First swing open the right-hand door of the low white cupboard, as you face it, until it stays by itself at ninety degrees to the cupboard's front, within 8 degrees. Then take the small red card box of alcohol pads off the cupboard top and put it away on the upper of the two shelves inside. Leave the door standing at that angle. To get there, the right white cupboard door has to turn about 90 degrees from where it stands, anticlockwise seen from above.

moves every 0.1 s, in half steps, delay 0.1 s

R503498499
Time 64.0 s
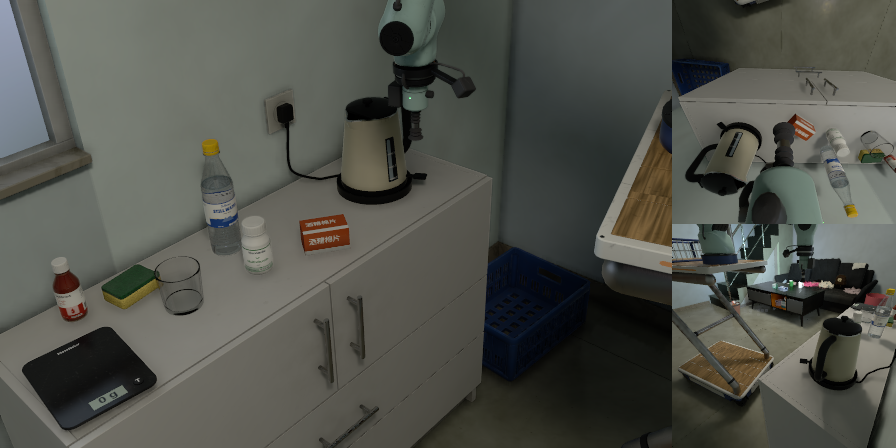C532 R522634527500600500451500413040e550499499

R501500498500502500500
R499508497500510500500
R494520498498524499500
R491534497499538497500e464536489
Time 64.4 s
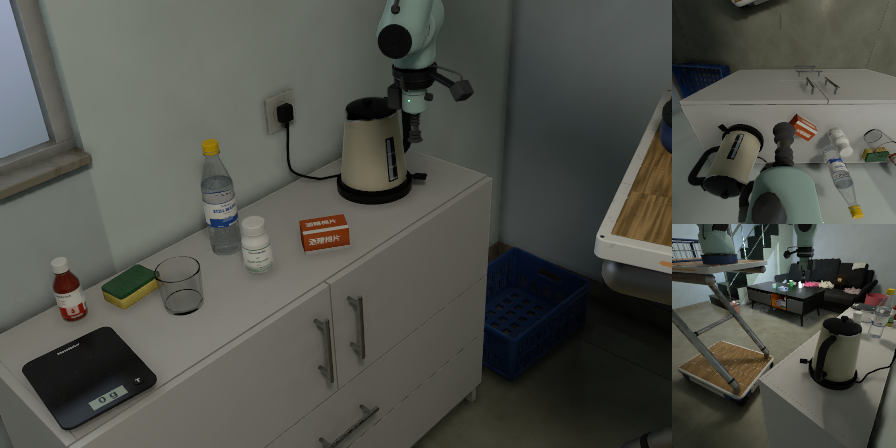C532 R522636526500600500446500416040e549500499

R485550495501552498500e448552479
R480562491501564498500e441564475
R476574489503574499500e437578469
R471582487504580501500e436588460
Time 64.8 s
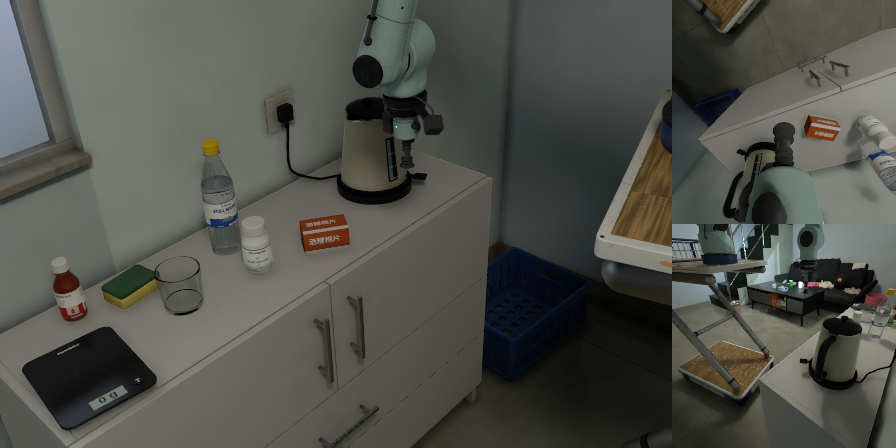C532 R518649525502600499416501446040e539511495

R469586487505584504500e438598452
R463590485508584507500e443604446
R459590483509582510500e451606442
R457588484508576513500e462606440
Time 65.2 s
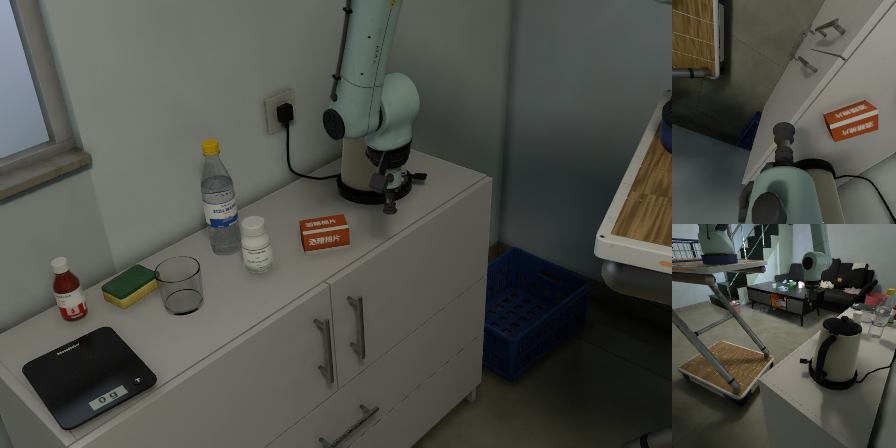C532 R510669522499600504400499508040e525532485

R457582484507568517500e472600441
R457572483507560517500e481590446
R462562482505550517500e489578454
R467550484503538516500e495564462
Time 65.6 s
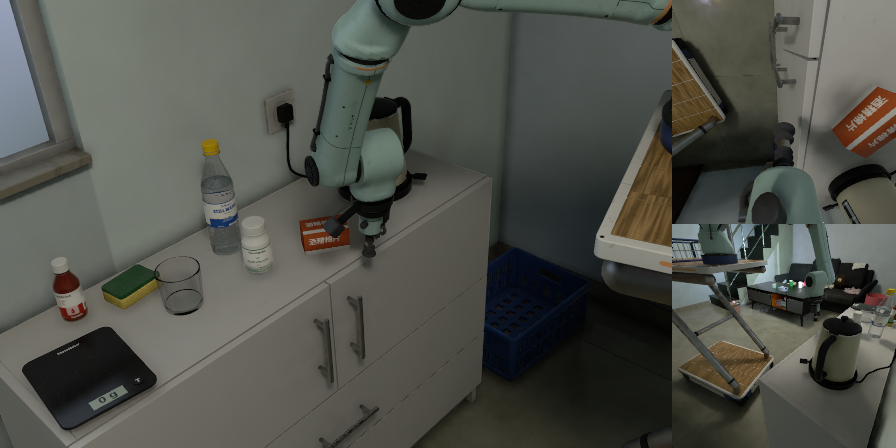C532 R500687519491599511417487554040e518555471

R475536487502526513500e497546471
R484520490501516509500e500528483
R495508496501508504500
hold
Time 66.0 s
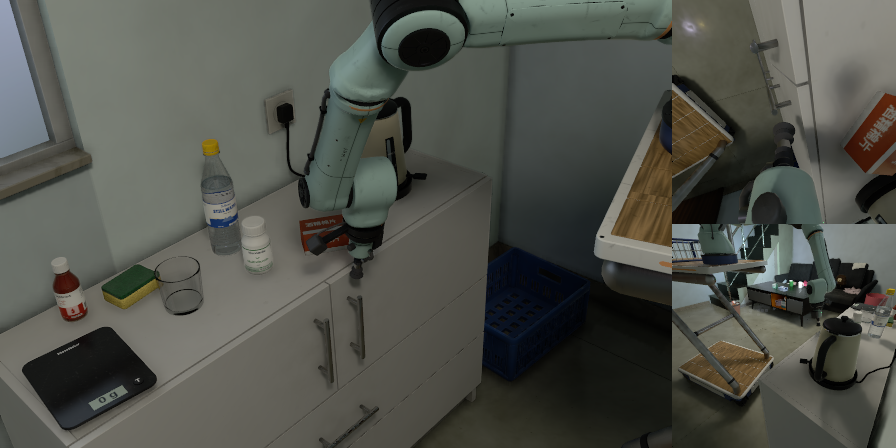C532 R495694516486598514430480568040e518566464

hold
hold
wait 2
R503496499
hold
